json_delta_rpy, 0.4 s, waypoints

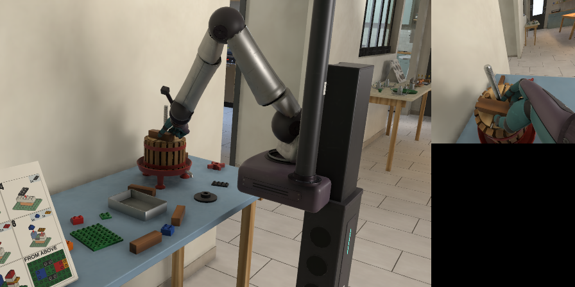R 578 -35 198, 73 2 -69, 1 -100 -1, 20, tips 15 23 124, 15 71 126, 6 44 72, -10 40 62, -21 39 56. Base. Camera -460 1214 620, 52 -81 -27, -83 -56 5

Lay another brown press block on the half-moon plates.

{"arm": {"position": {"x": -35.8, "y": 12.6, "z": 34.0}, "rotation": {"roll": 0.2, "pitch": 1.2, "yaw": 5.8}, "grip": 0.30, "thumb": {"thumb_x": 0.0, "thumb_y": -6.0, "thumb_z": 0.0}, "index": {"index_x": 0.0, "index_y": 6.0, "index_z": 0.0}, "middle": {"middle_x": -0.3, "middle_y": -0.3, "middle_z": 1.6}, "ring": {"ring_x": 0.2, "ring_y": -0.2, "ring_z": 3.5}, "little": {"little_x": 0.3, "little_y": -0.1, "little_z": 3.3}}, "base": {"forward": 0.0, "left": -0.5, "turn_left": 0.0}}
